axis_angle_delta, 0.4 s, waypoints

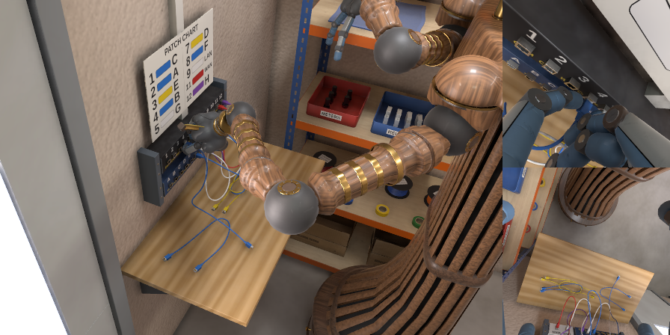R 356 -165 592, -19 14 -97, 43 90 5, 195, tips 0 -118 175, 118 0 175, 0 125 171, -125 0 171. L 792 183 325, 67 -23 -71, 72 -3 69, 0, tips 0 -21 148, 20 0 179, 0 24 105, -17 2 179. Base. Camera 266 1226 1254, 22 -72 -66, -94 -34 5

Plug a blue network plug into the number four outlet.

right position: 0.0 0.0 0.0; thumb: 0.0 -0.1 0.0; index: 0.0 0.0 0.0; middle: 0.0 0.0 0.0; ring: 0.0 0.0 0.0
left position: -0.6 -0.3 -0.3; rotation: -0.36 0.83 0.43 6.4; thumb: 0.0 -0.5 -0.8; index: 0.0 0.0 0.0; middle: 0.0 0.2 0.6; ring: 0.0 -0.2 0.1
base: 0.0 0.0 0.0
